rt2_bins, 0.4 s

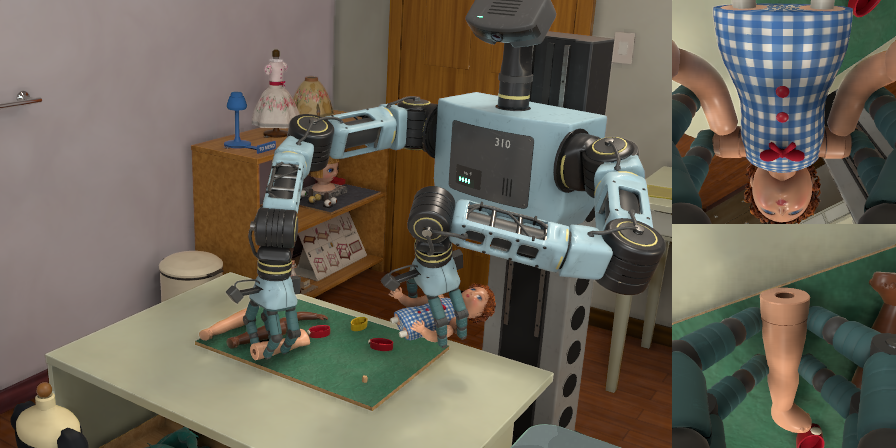R 591 -96 33, 6 0 -100, -11 -99 0, 22, tips 18 -18 130, 19 19 131, -19 16 130, -19 -17 130. L 416 136 125, -34 -18 -92, -33 -90 29, 95, tips 18 55 131, 19 -57 131, -19 -54 131, -19 53 131. Base. Camera 1448 972 733, -65 -69 -32, -73 68 2

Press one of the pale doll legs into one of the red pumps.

0 114 135 152 157 105 156 240 128 128 128 128 128 128 128 128 128 128 128 128 128 128 128 128 128 128 72 128 128 128 128 128 128 128 128 128 128 128 128 128 128 128
